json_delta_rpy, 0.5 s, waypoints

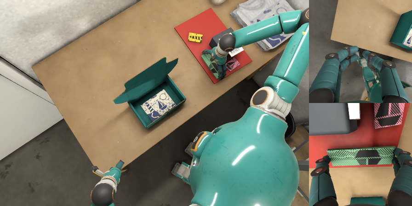R 301 -422 27, 3 0 -100, -92 40 -3, 126, tips 0 -80 142, 12 83 140, -12 83 141. L 382 270 150, 18 -25 -95, -6 -97 24, 10, tips 0 14 145, 12 -13 147, -12 -12 147. Base. Camera 271 154 1112, 14 -21 -97, -82 -57 0

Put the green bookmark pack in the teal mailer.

{"right": {"position": {"x": 0.6, "y": 10.8, "z": 58.6}, "rotation": {"roll": -0.1, "pitch": -0.2, "yaw": 5.3}, "thumb": {"thumb_x": 0.0, "thumb_y": 9.8, "thumb_z": 3.6}, "index": {"index_x": 0.0, "index_y": -6.3, "index_z": 2.8}, "middle": {"middle_x": 0.0, "middle_y": -10.1, "middle_z": 4.5}}, "left": {"position": {"x": 0.1, "y": -0.1, "z": 0.0}, "thumb": {"thumb_x": 0.0, "thumb_y": 0.1, "thumb_z": 0.0}, "index": {"index_x": 0.0, "index_y": -0.5, "index_z": 0.2}, "middle": {"middle_x": 0.0, "middle_y": -0.3, "middle_z": 0.1}}, "base": {"forward": 0.0, "left": 0.1, "turn_left": 0.0}}
